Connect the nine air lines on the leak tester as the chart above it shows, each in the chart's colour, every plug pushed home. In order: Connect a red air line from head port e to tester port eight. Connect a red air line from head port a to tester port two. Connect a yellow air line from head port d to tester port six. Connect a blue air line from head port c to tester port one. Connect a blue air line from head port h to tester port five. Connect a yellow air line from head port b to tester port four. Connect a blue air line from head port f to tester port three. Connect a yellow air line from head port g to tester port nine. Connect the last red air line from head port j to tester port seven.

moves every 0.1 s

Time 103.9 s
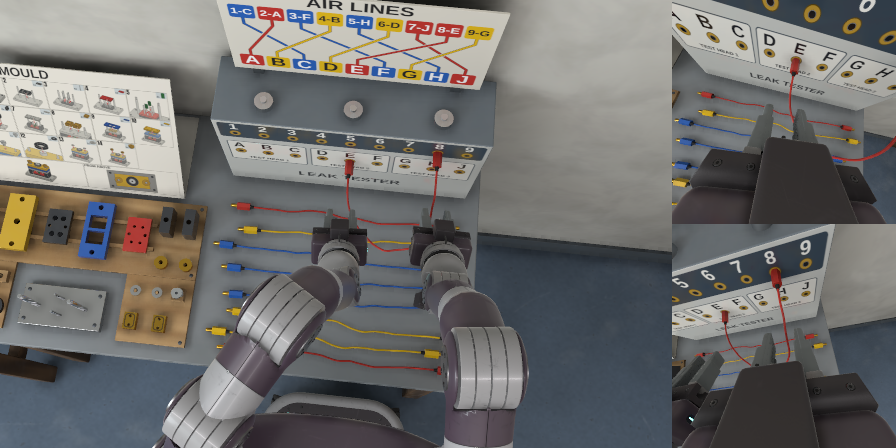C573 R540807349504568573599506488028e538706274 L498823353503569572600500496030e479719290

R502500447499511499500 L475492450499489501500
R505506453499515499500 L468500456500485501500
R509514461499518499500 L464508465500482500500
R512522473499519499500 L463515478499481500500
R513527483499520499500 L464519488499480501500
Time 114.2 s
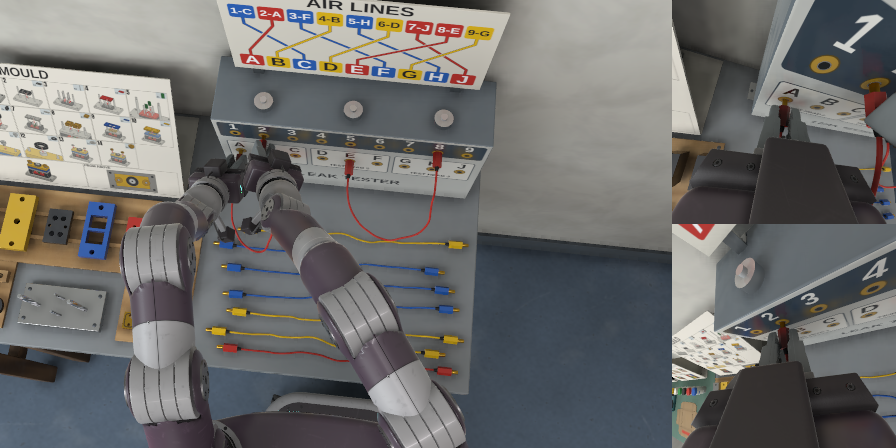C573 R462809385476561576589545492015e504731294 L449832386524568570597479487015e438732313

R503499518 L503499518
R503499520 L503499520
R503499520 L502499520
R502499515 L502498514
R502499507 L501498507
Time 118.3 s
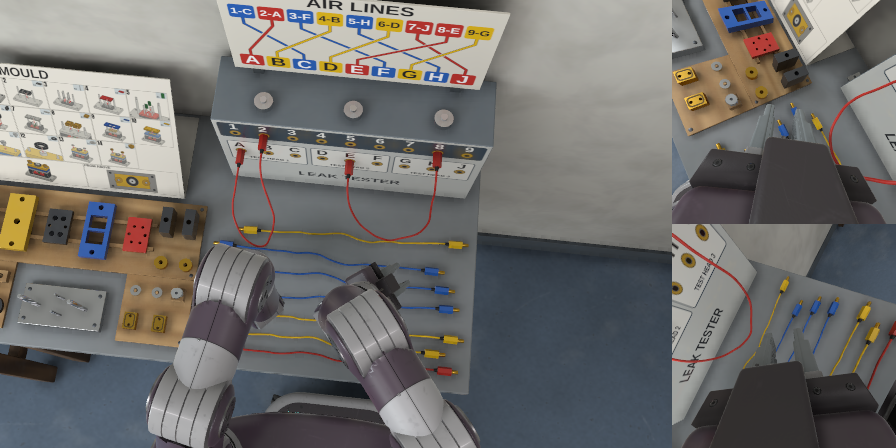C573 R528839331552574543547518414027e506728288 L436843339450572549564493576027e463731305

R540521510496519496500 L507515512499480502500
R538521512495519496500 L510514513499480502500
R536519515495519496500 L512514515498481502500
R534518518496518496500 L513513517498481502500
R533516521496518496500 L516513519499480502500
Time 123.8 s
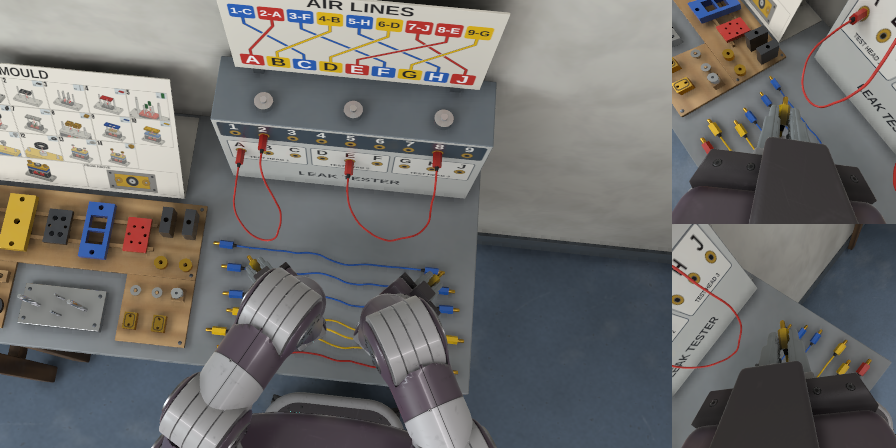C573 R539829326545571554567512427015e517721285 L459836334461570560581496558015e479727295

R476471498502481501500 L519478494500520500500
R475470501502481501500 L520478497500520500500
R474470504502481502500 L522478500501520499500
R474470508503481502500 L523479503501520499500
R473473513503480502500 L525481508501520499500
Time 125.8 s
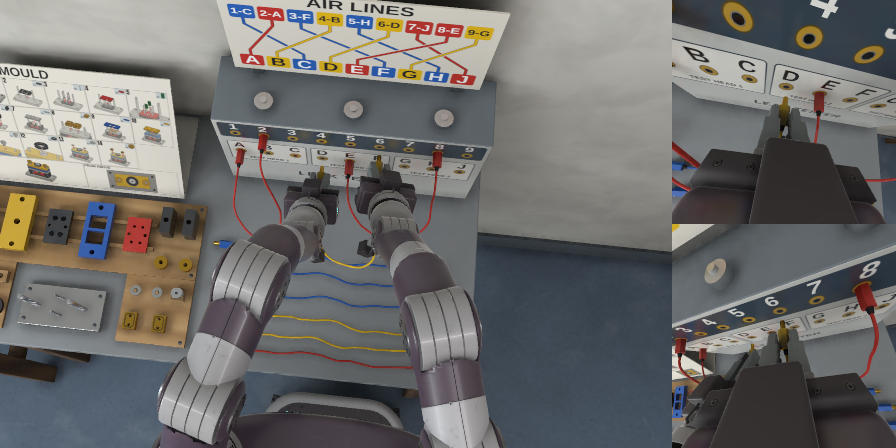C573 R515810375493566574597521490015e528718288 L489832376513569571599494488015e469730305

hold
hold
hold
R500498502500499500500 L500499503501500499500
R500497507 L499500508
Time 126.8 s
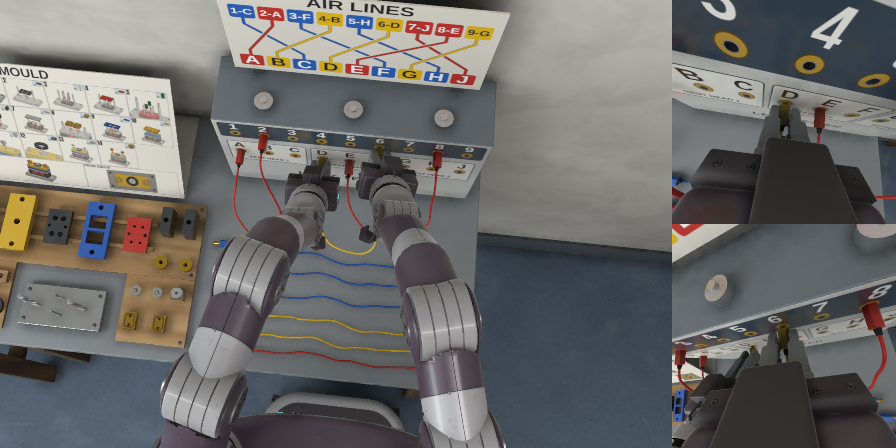C573 R515809381492567573597521491015e528720291 L489832383513569571599493488015e468733308

R502499521501500500500 L502499520
R502499520 L502500519
R501499514 L501500515
R501499506 L500500507
R500498498 L499500499
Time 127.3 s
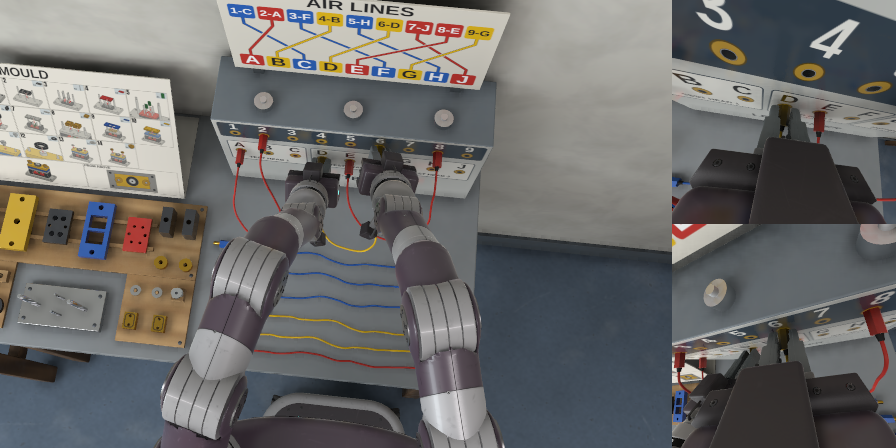C573 R515809382492568573597521491015e528722293 L490832384513570571599493488015e468734309

R500498497 L499500498
hold
R500499498 L500500499
hold
R500499498500500500512 L500500499500500500512
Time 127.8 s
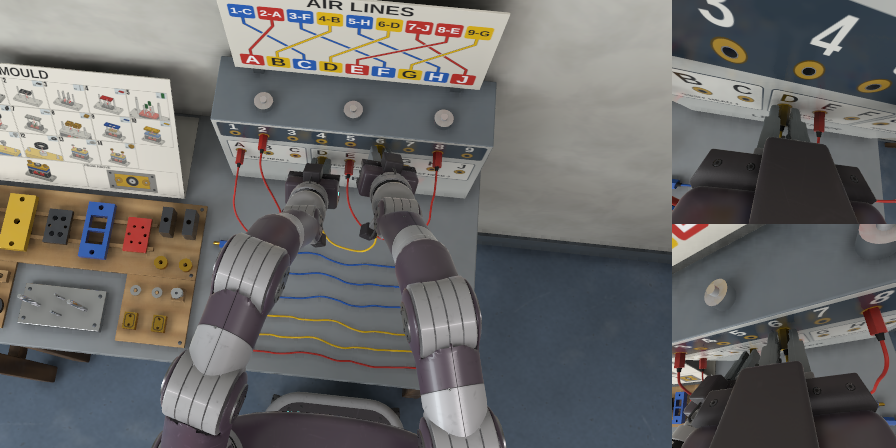C573 R515809382492567574597521491015e528720291 L490832384513569572599493488015e468733308

hold
hold
hold
R499498496 L499497495
R498497481 L497493480
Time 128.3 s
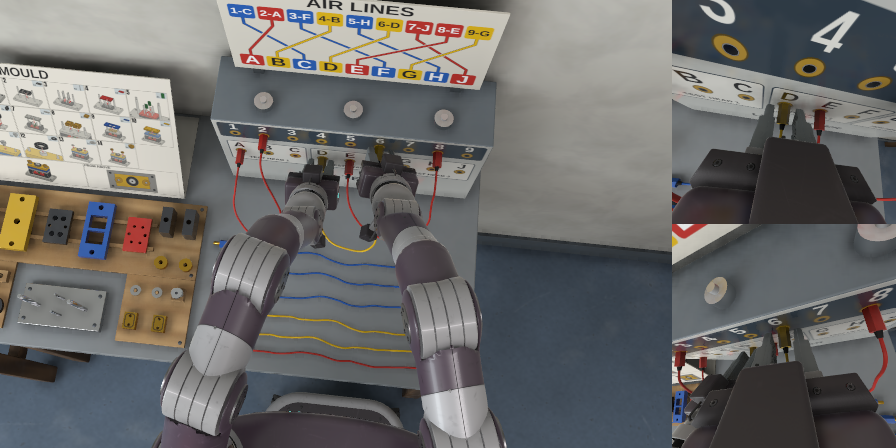C573 R515809381492567574597521491027e528720291 L489832383513569571599493488027e468733308

R496497463 L496488463
R496496450 L494484451501499500500
R496495445500501500500 L493483447
R498495445500503500500 L491484446500497500500
R500497446499505499500 L488486447499495500500
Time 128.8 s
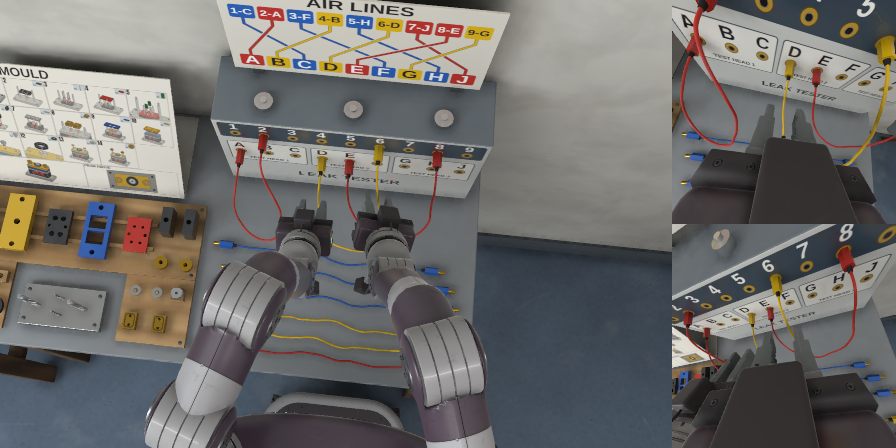C573 R514807355494566575597522488027e527711277 L485824357512568572599493491027e468721296

R504498447498507499500 L483489448499493500500
R508499447498510499500 L478492450499490501500
R513504452498514499500 L473498456499486501500
R518511460498518498500 L470504465499483501500
R521518471497520498500 L469511476499481501500
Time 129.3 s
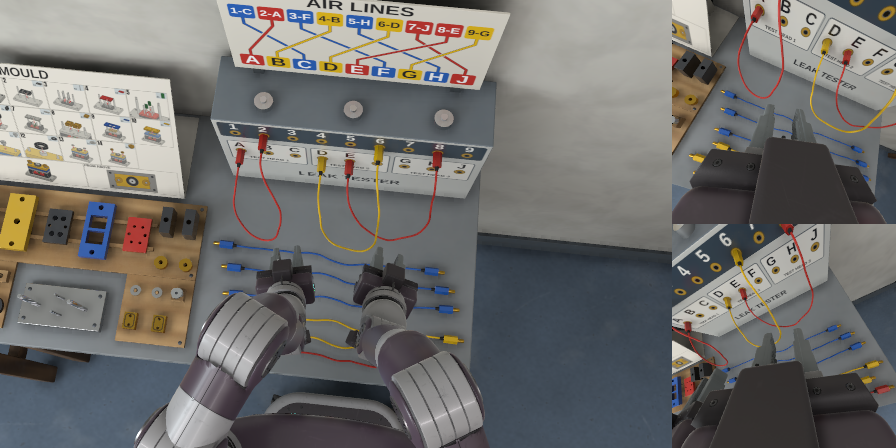C573 R519809331513569572592519465027e524706266 L472823336495569572599494513027e469714285

R521523479497520497500e491505505 L470515485499481501500e514511512
R521526486497519498500 L471518492499481501500
R521527490498519498500 L472519495500481501500
R520528493498520498500 L474520497500481502500
R519528495498520498500 L475520499499482501500
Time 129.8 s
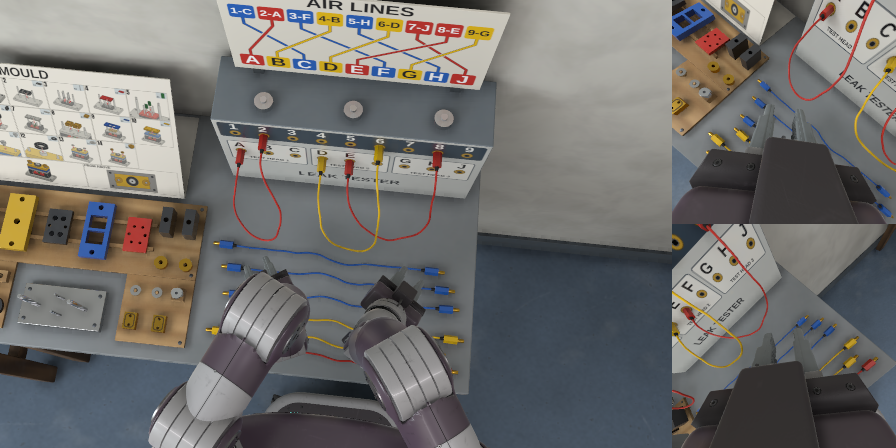C573 R530824326538571559575515435027e517714274 L458833333470570565589496545027e474722292

R518527497498519498500 L476519502499482501500
R517526499498519498500e486523533 L477518504500481501500e501511509
R516525501498519498500e490513521 L480518505500481501500e501519518
R515524502498519498500e492525528 L481517506499482501500e503511513
R514524502498518498500e495514517 L482516507499482501500e499517520
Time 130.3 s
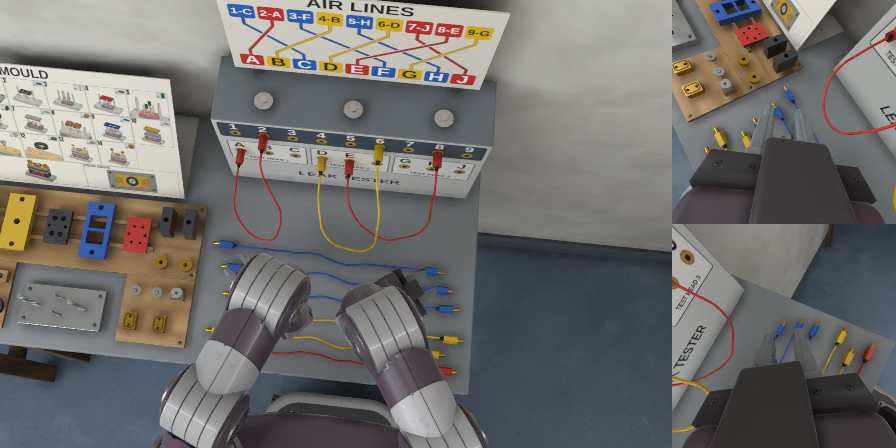C573 R539837326558571540548509413027e512727289 L447842336450570551570498572027e474732301

R512522504498518498500e496525526 L484514509500482501500e500509512
R510521506498519498500e497515515 L485515510500482501500e498518520
R510519507498519498500e500525523 L487513512500482501500e499510512
R508519508498519498500e500515513 L488514512499482501500e496519519
R507517510498519498500e503526521 L491512513500482501500e498511512
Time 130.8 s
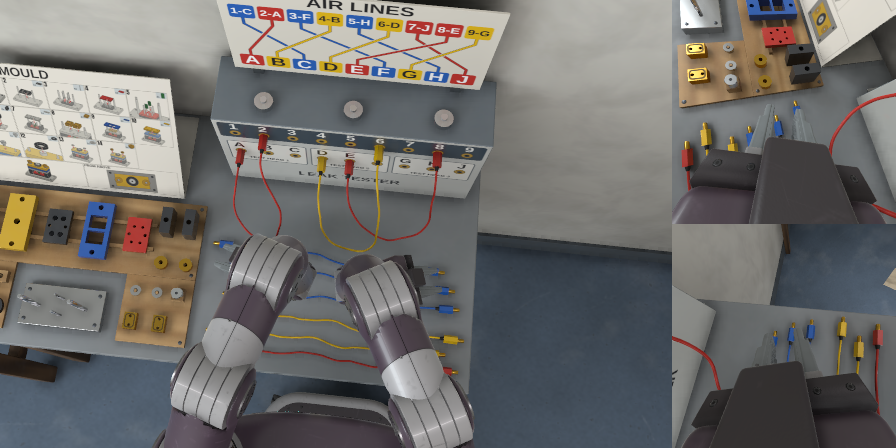C573 R544848330569571515516504401027e512740300 L440850342435569531543500590027e472741310

R505516512498519498500 L493512515500482501500e495521517
R504515513498518498500 L495512517500482501500e496523517
R502514517499517499500 L497513521499483500500
R502513519499514499500 L499512523499486500500
R501508513499508499500 L500507516500492500500
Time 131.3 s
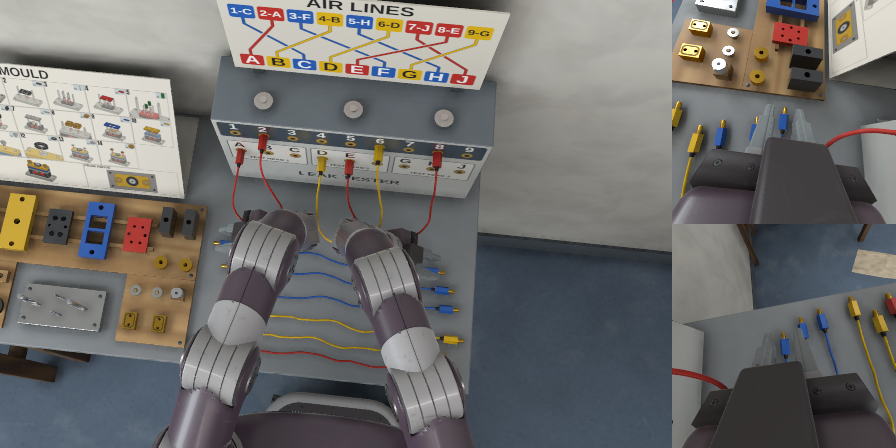C573 R545856339572569491487500401027e514756309 L438857353428569510515502599027e470753318

R500502504500503500500
R500499499
hold
hold
hold
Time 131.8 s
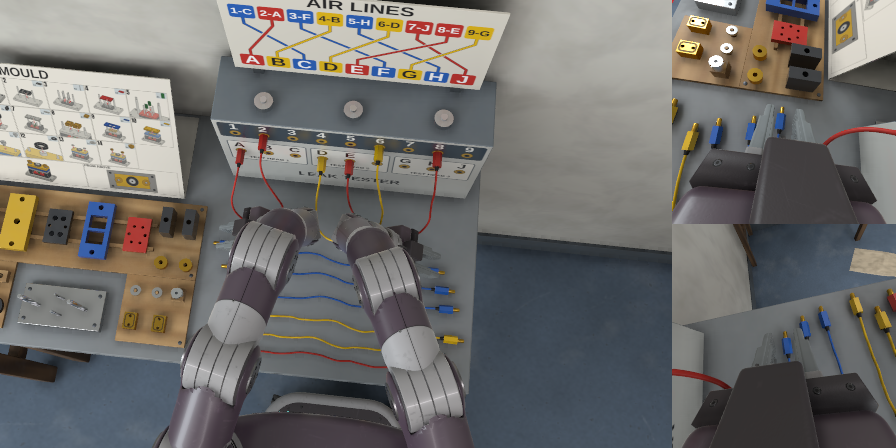C573 R545856339572569490486501401027e515758310 L438857354428569510514501599027e470755319

L500500500
R500499500
hold
hold
hold
R501512499 L500512499
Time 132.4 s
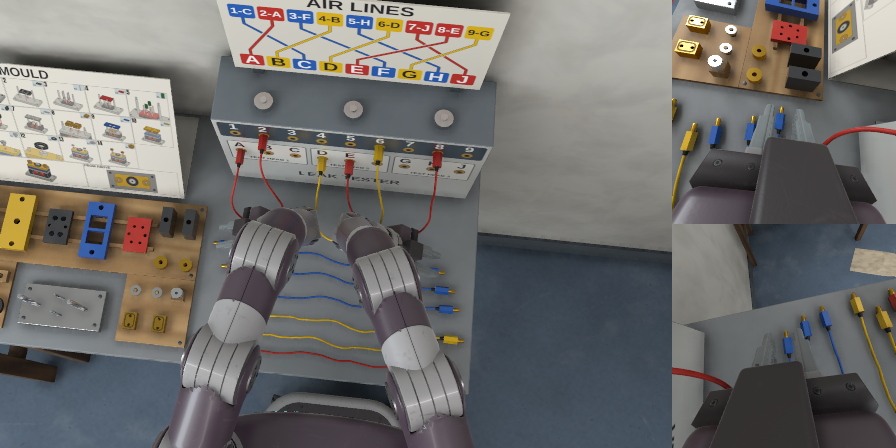C573 R545857340572569490486501401027e515758310 L438857354428569510514501599027e470755319

R501524499 L500523499
R500527500 L500526499
R500522500500499500500 L500521499501500500500
R500515499 L500515499
R500510498 L500509498
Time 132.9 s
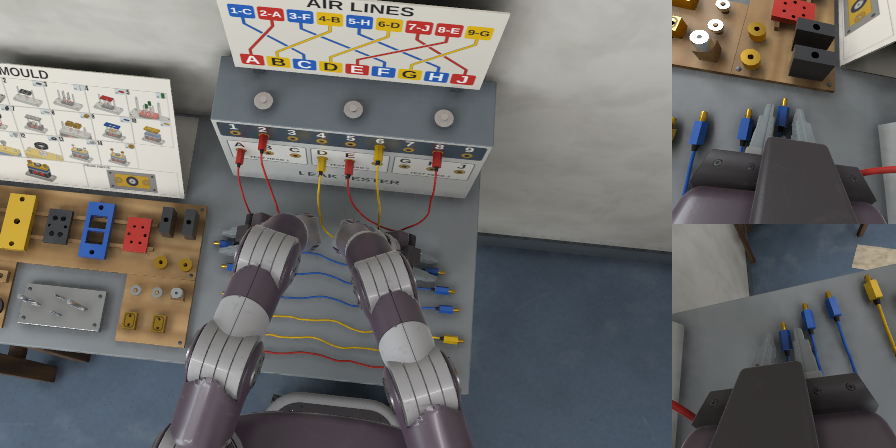C573 R545868340572569490486500401027e514769311 L438869354428569510514500599027e470765320

L500504498
R500501499 L500502498
hold
R500499499500500500473 L500500498500501501473
hold
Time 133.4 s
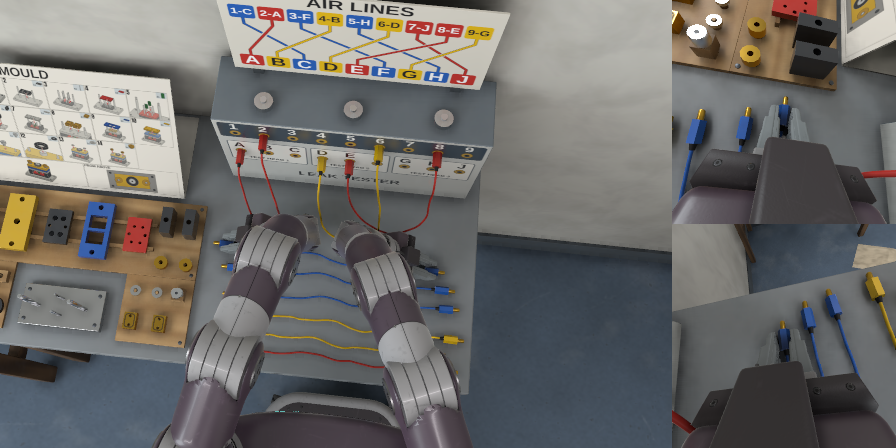C573 R545869339572569490486500401016e514770311 L438869354429569510514500599015e470766320

hold
hold
R501500499
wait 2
R497482495500496500500 L497483494500504501500
R493466491500492501500 L493466489500508501500
R487460485501488501500 L489459483501513500500
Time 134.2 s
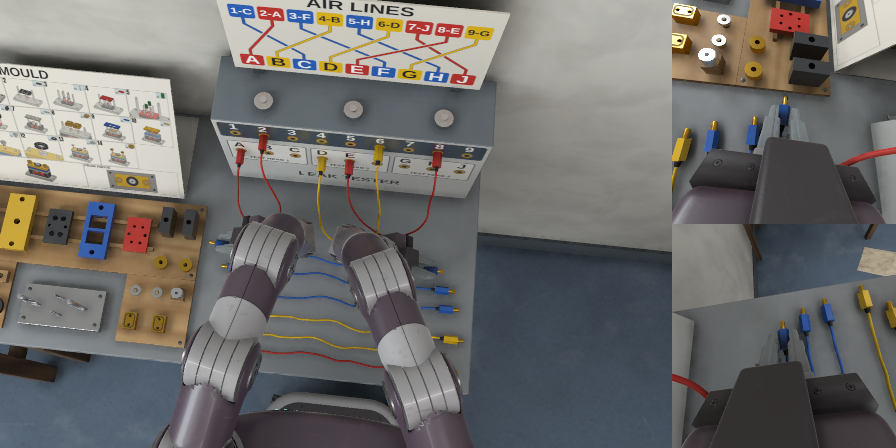C573 R543861338572569496494501400015e513762309 L437861351430569516522499598015e470758319

R483466482501484500500 L487464479502516499500
R480472483500482500500 L488470479502517498500
R478477485500481500500 L490474481501517498500
R477480488500481500500 L493476484501518498500
R476482489500481500500 L495477486502518498500
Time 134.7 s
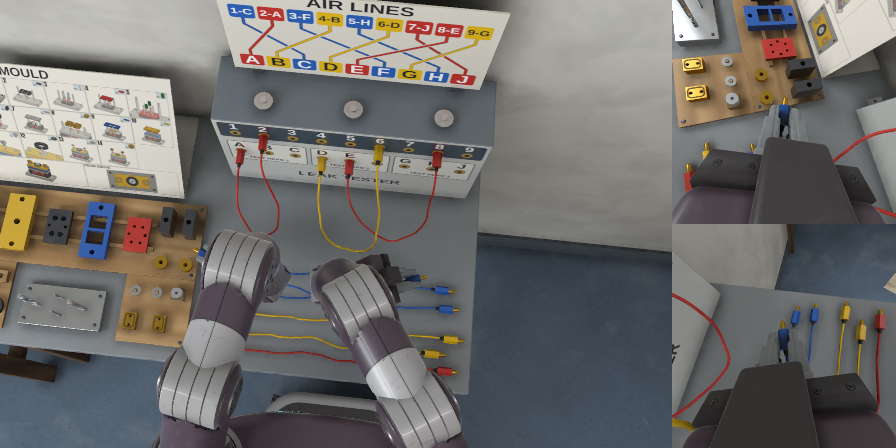C573 R532848330569569521527502404015e504743299 L431847342441571539551495586015e464738311

R474482491501482501500 L496477488502518498500
R473482493501482501500 L498477489502518498500
R472482495501481501500 L500476491502518498500
R470482497501481501500 L502476492502518498500
R469481498500481501500 L503475494502519498500
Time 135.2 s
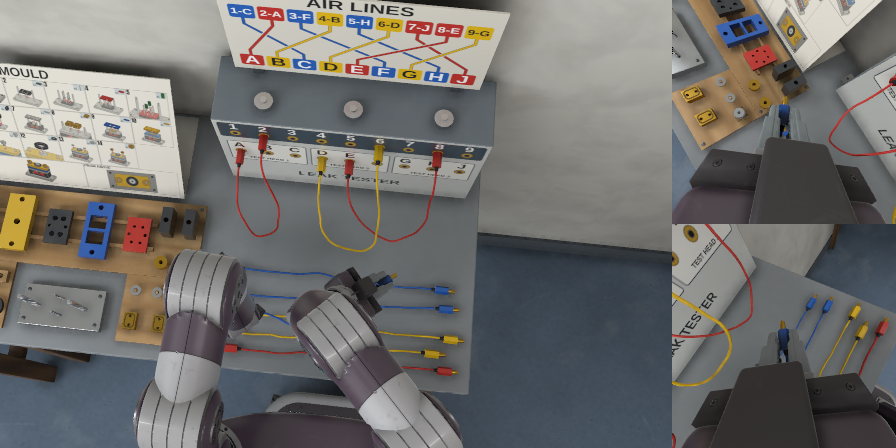C573 R517839328557570544558504419015e497733288 L431835337460572557576490565015e455725302

R468480500500481500500 L504473495502519498500
R467480502501481500500 L506472497502518498500
R466480503501481501500 L508472498502518498500
R465479505501481501500 L509471500502518498500
R465479507501481501500 L510471502502518498500
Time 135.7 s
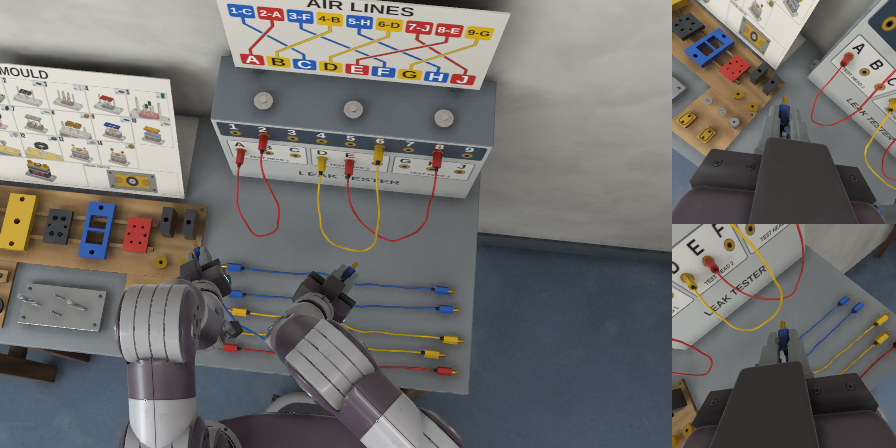C573 R499828330538569561582505443015e495724278 L434820336484571569592485536015e444712289

R465480510501482501500 L511473505502518498500
R468483511501484501500 L511477507502517498500
R480489508501490501500 L507485505501511499500
R493496503500496500500
R500499500500499500500
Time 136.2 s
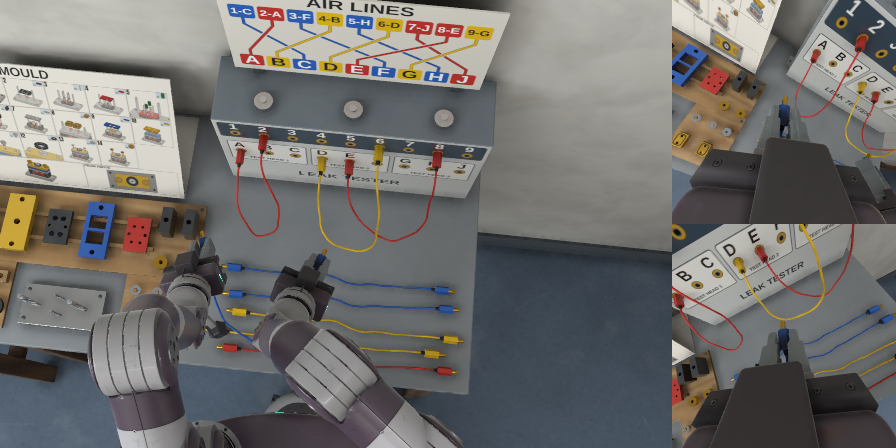C573 R488822334525569568591506460015e495720274 L437813338500570572597482518015e440705280

L501499500
hold
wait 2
R502499499
R502499498 L502499498
R502499498
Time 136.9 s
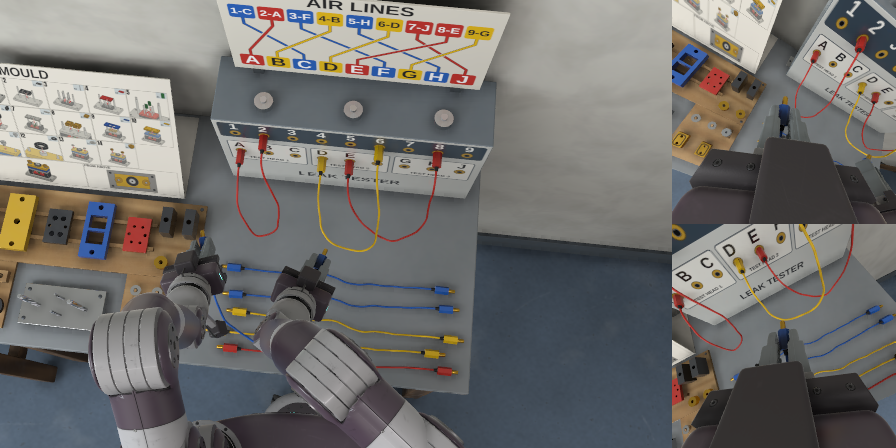C573 R488822333525569568591506460015e495720274 L437813339500570572597482518015e440705280

hold
hold
hold
R483496508500493500500 L508494505501507499500
R467494517501485501500 L514489513502514498500
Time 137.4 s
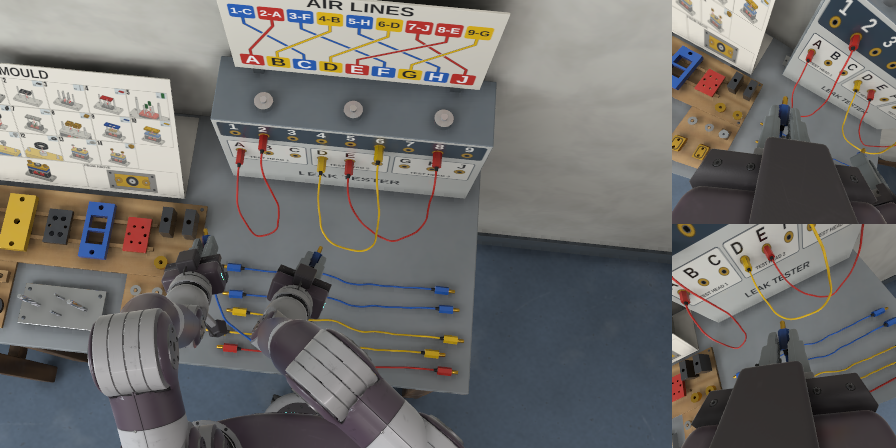C573 R484822336521569569594506465015e495720274 L440811340505569572598481512015e440705280

R464495528501481501500 L516489524502518498500
R472497538501482501500 L515493533501517498500
R484503548500486501500 L512497544501513499500
R496508553500491501500 L510500551501508499500
R503513553 L509501553501504499500
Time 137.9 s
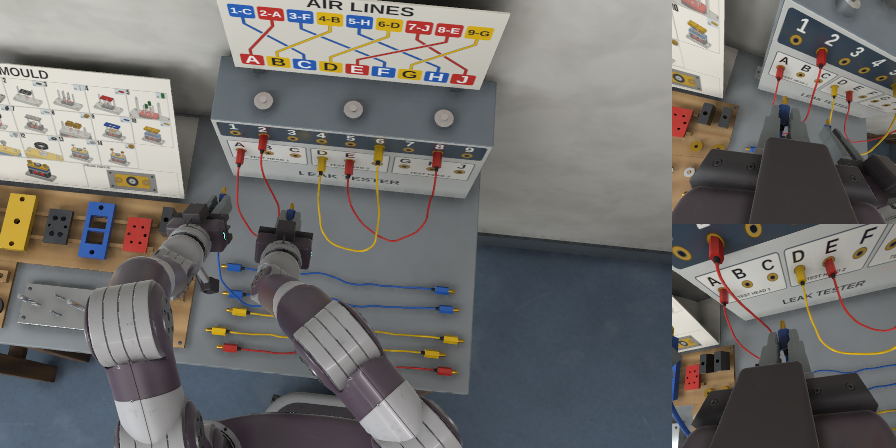C573 R474824358504569573599507488015e497726284 L446810361523568570597478490015e437707288

R505515550501498501500 L507501550
R503513539 L505500539
R500509529 L504500529
R498507524 L503499523
R498506521 L503500520
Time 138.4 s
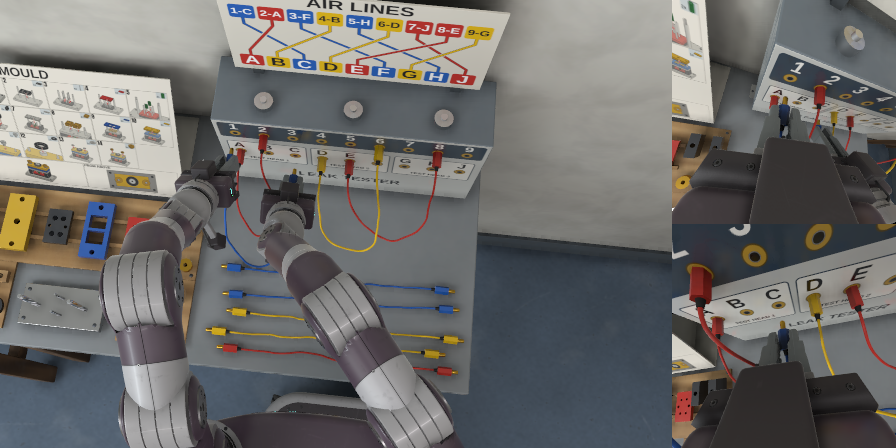C573 R474830376503568573599507489015e498737295 L448811379523567570597478489015e438714299

R500504514 L502499513
L502499505
hold
hold
hold
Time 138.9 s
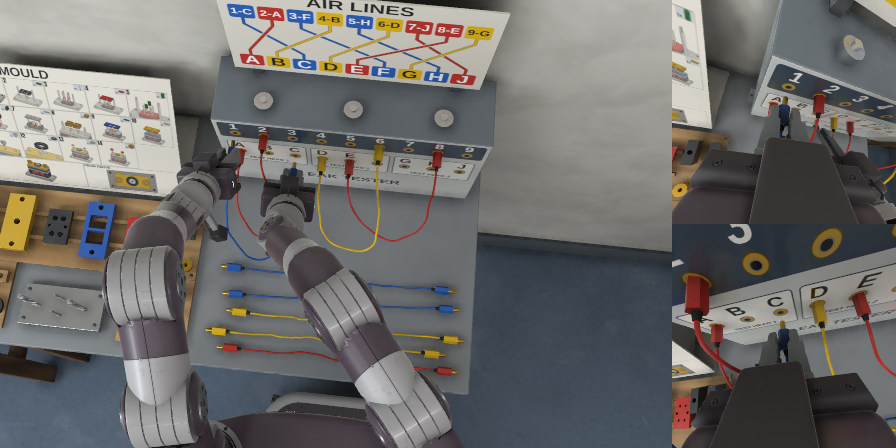C573 R474831379503568573599508489015e499740297 L448811381523567571597478489015e439715301

hold
R501500503 L502498504499502500500
R501500507500499500500 L503496508
R501499509 L502496509499502501500
R502498510 L502498509
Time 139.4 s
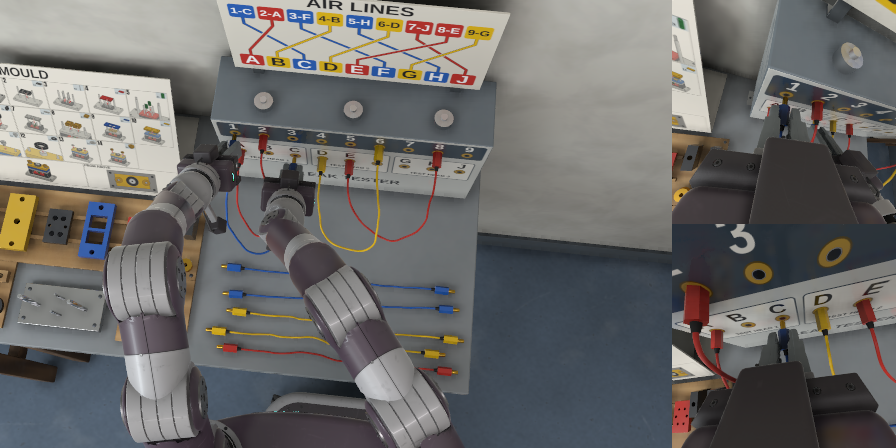C573 R474831382502568573599507490015e499741298 L449811385524568569597479487015e438716302

R503499512 L502499511500500500500
R503498515 L503499515
R503499518 L503499518
R503499520 L503499520
R502499519 L502500518
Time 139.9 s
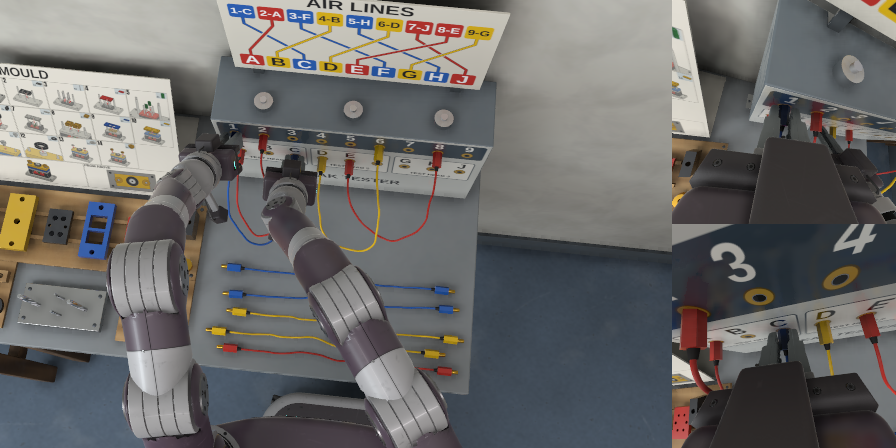C573 R475831386502570572599507490015e500745301 L449811389524570568597478488015e439718306

R502499515 L502499515
R501499507 L501499507
R500499499 L500499499
R500499497 L500499497
hold
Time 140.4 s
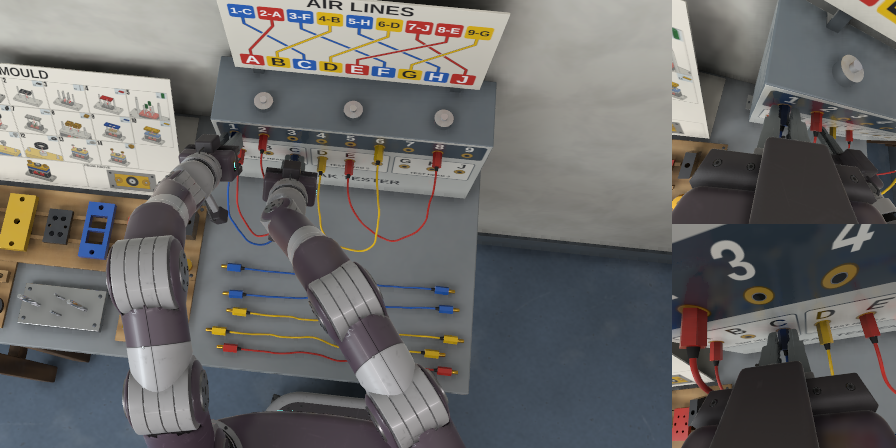C573 R475831386502569573599508490015e500743300 L449811389525568569597478487015e439717304

hold
hold
hold
R501499499500500500512 L501499499500500500512
hold
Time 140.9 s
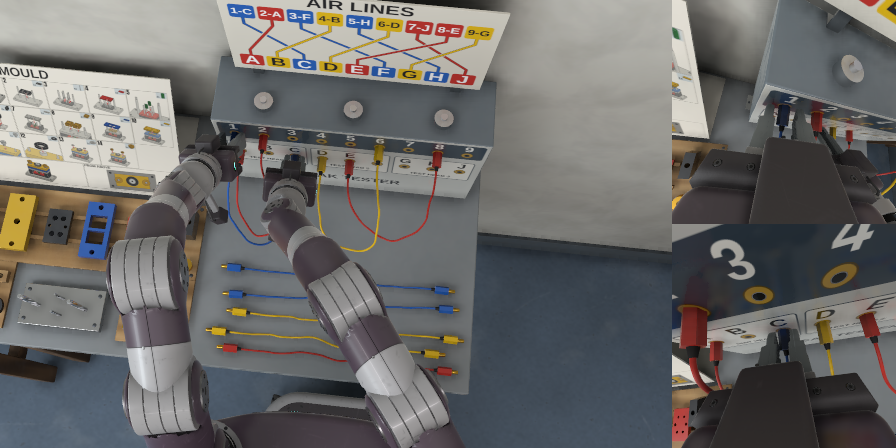C573 R475831386502568573599508490027e500744300 L449811389525568569597478487027e439717304

R501499498 L501499498
hold
R500498495 L501498495
R499494481 L499497481
R498488463 L497496464
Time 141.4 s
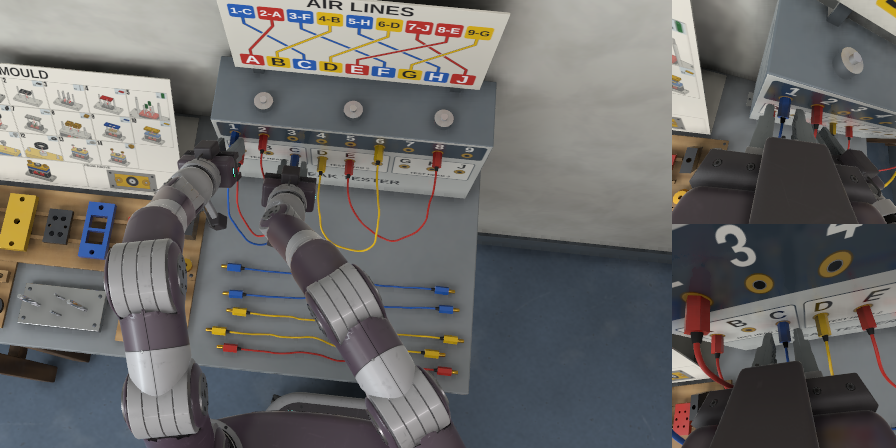C573 R474830382502568573599508490027e499741299 L449810384524568569597478487027e439716302

R497483451500501500500 L495495451
R499483446500502500500 L495495446500499501500
R502484445500503500500 L495496446500497501500
R506485446500504499500 L494496448500496501500
R512488447499507499500 L492497449499494501500
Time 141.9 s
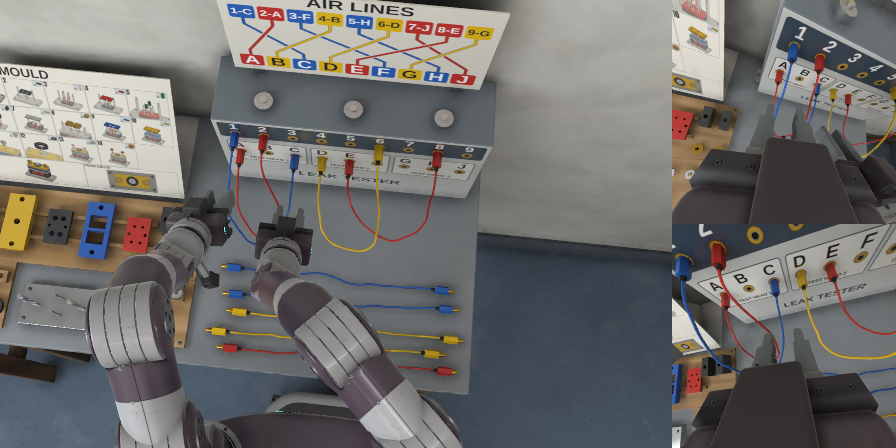C573 R474822354505568573599507486027e497726284 L445808357521568570597479491027e438707288

R518491448499510499500 L491498450498491501500
R527497452499514499500 L490502456498487501500
R535503457499517499500 L489508462498484502500
R540510466499519499500 L490516472498482502500e509504501
R542514475499520499500 L490521481498481502500
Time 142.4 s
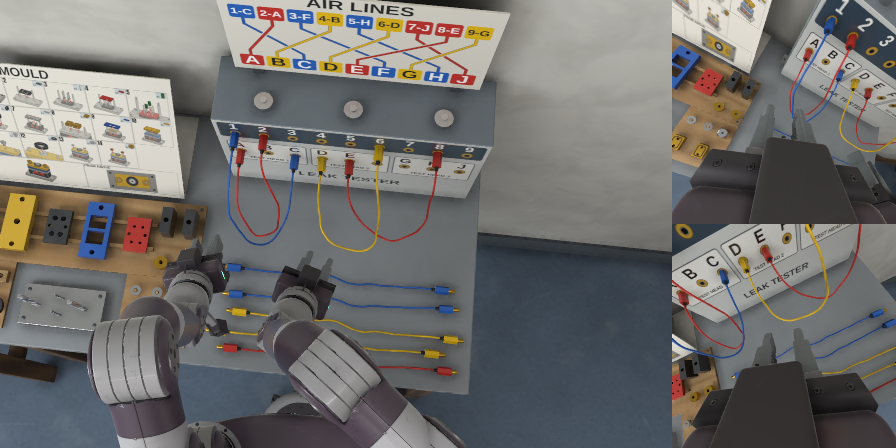C573 R490823333525569568592507460027e496720275 L439812338501570571597482517027e440704278

R542518483499520499500 L491525489498480503500
R542520487499520499500 L492527492498480503500
R541521490499520499500 L493528494498481503500
R540520492499519499500 L494528496498481503500
R539519493499519499500 L496528498498481503500
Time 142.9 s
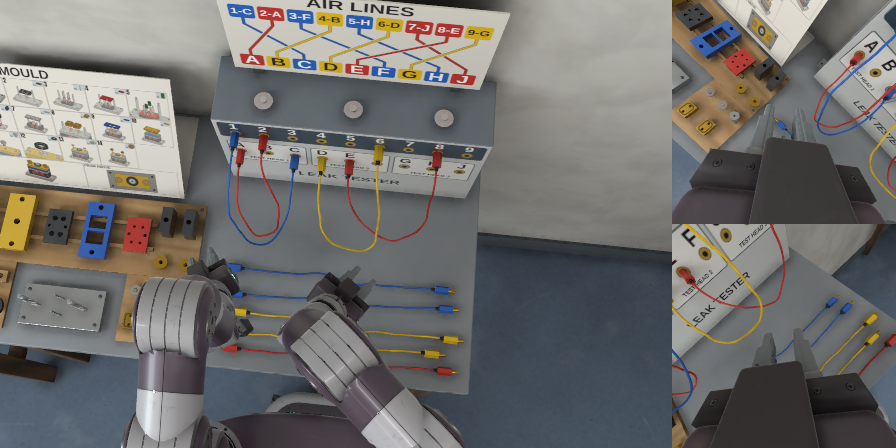C573 R510833328547569555573504432027e496726281 L435827336473572564586488550027e448714291

R538519494499519500500 L498527499498481503500
R536518495499519500500 L499526499499481502500
R535518496499519499500 L500524500499481502500
R533516497500519499500 L501523500498481503500
R532516497500519499500 L502522501498481503500
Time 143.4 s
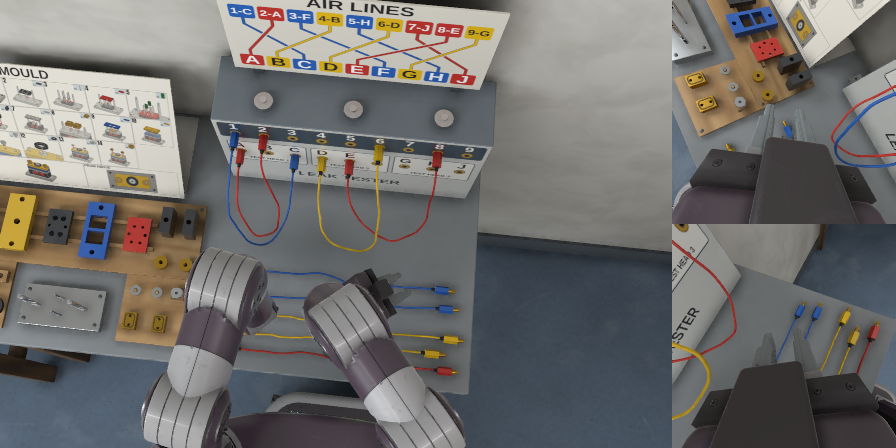C573 R528843326563570534545503411027e500735291 L434840336450572549565493576027e461728303

R530515498499519499500 L504521502498481502500
R529514499499518499500 L506520502499481502500
R527513500500518500500 L507518502499481502500
R526513501500519500500 L509517502498481503500
R524513502499519499500 L511516503498481502500
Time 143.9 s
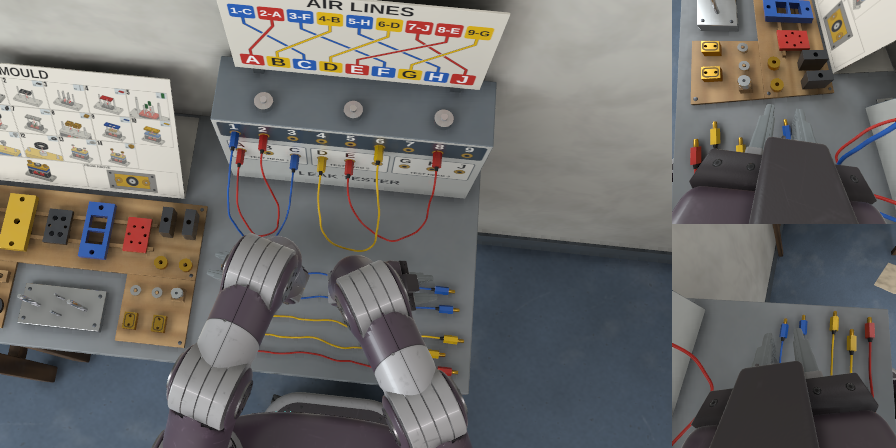C573 R543851327571569510512501401027e509743301 L438851338434570526535498593027e470740310

R522513503499518499500 L512515504498482502500
R519513505500517499500 L513514507499483502500
R516512506500515500500 L513514507499485502500
R509507504500509500500 L508509504499490501500
R503502501500503500500
